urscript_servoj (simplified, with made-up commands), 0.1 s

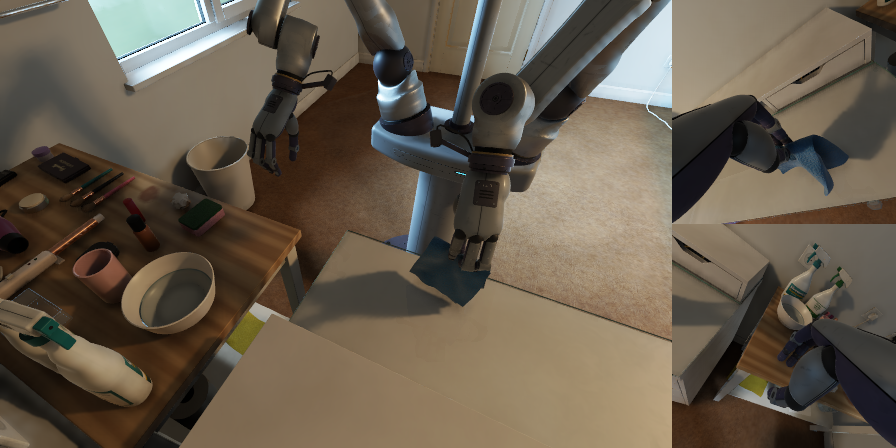R joints 7 14 115 127 -16 -144, 477 -261 915, 0 0 -100, 100 -5 0, 44, tips 17 21 137, 25 82 138, 6 81 138, -15 82 133. L joints -15 26 130 -97 35 116, 509 157 890, -5 -1 -100, -95 -30 5, 1, tips 12 -48 134, 23 -59 139, 6 -73 138, -14 -79 134. Camera 924 191 1358, -56 -40 -73, -54 84 -5
right: servoj([0.1233, 0.2465, 2.0101, 2.2144, -0.2829, -2.5131])
right: rq_move(148)
right: set_thumb([0.017, 0.021, 0.137])
right: set_index([0.025, 0.082, 0.138])
right: set_middle([0.006, 0.081, 0.138])
right: set_ring([-0.015, 0.082, 0.133])
left: servoj([-0.2680, 0.4536, 2.2739, -1.6960, 0.6094, 2.0289])
left: rq_move(252)
left: set_thumb([0.012, -0.048, 0.134])
left: set_index([0.023, -0.059, 0.139])
left: set_middle([0.006, -0.073, 0.138])
left: set_ring([-0.014, -0.079, 0.134])

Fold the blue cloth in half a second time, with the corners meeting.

right: set_thumb([0.017, 0.020, 0.137])
right: set_middle([0.005, 0.082, 0.138])
left: rq_move(255)
left: set_thumb([0.020, -0.071, 0.123])
left: set_index([0.021, -0.037, 0.129])
left: set_middle([0.005, -0.072, 0.138])
left: set_ring([-0.015, -0.079, 0.134])
